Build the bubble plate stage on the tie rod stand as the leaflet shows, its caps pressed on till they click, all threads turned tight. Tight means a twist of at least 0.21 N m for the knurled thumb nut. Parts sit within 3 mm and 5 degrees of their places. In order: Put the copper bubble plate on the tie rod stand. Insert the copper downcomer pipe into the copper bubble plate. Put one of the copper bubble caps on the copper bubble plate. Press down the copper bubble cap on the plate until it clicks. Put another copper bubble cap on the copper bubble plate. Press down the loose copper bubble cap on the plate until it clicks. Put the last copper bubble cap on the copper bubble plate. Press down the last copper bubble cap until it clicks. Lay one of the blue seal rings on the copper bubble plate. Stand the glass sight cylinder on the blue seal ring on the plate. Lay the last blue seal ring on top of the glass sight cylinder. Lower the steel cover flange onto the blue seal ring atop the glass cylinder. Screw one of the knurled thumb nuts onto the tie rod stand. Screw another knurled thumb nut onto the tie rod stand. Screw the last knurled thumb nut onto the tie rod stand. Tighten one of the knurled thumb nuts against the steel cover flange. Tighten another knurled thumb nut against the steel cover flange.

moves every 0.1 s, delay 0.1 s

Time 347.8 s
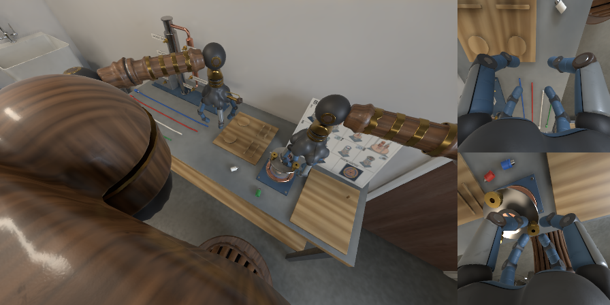C555 R573648335500600500506500400040t500470678i529500679m500529679r471500679e649565266 L491643397500600500521500402084t500552679i552500679m500448679r448500679e393578363

R500499499500453500500
R500499498500455500500e499498501
R500500498500470500500
R500499499500489501500
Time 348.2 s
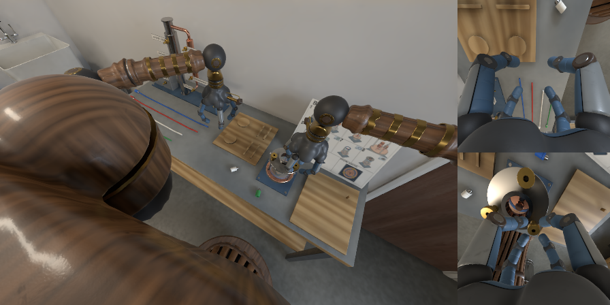C555 R572648335501600500563499423040t500470678i529500679m500529679r471500679e649564266 L491643397500600500521500402084t500552679i552500679m500448679r448500679e392578363

R500498499500498501500
hold
Rt500501500i498500500m500498500r501500500
R500500498501501500500t500506500i493500500m500493500r507500500
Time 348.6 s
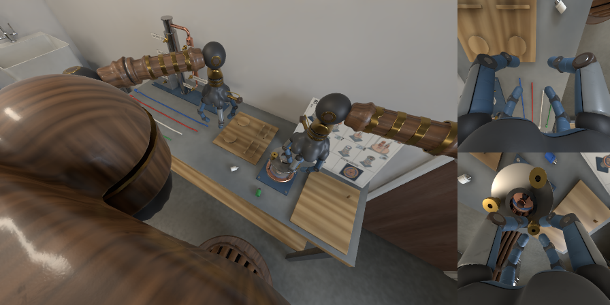C555 R572647335500600499571500430040t500470678i529500679m500529679r471500679e649563266 L491642397500600500521500402084t500552679i552500679m500448679r448500679e392577363

R500500498501502500500t500511500i488500500m500488500r512500500
R501500498500506500500t500511500i495500500m500494500
R500499499500512500500t500504500i494500499m500494499r506500499
R500500499500525500500t500502498i495500497m500495497r505500497e499500502
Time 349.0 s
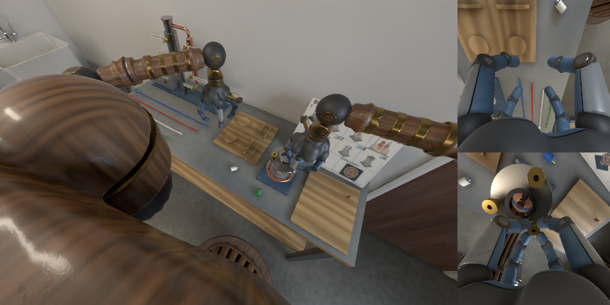C555 R572647335500600500566500425024t500478680i522500680m500522680r478500680e650564266 L491642397500600500521500402084t500552679i552500679m500448679r448500679e393577363

R501500498500539500500t500505496i489500494m499489494r510499494
R501500498500545500500t500509495i484500492m499484492r514499492e499501502 Le502500502
R500500499500547500500t500509495i485501492m499485492r515499492
R500499499500547499500t500509495r515499492e498502503
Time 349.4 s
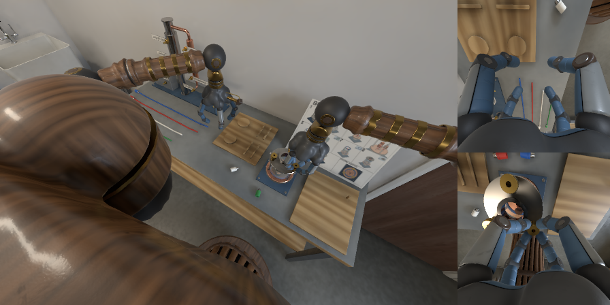C555 R572649335500600500522500402022t500478678i521499679m500520679r479500679e650565266 L491643397500600500521500402084t500552679i552500679m500448679r448500679e392578363

R500499499500547500500
R501499499500547500500e499500501
R501499499500547500500
R500499499500547500500
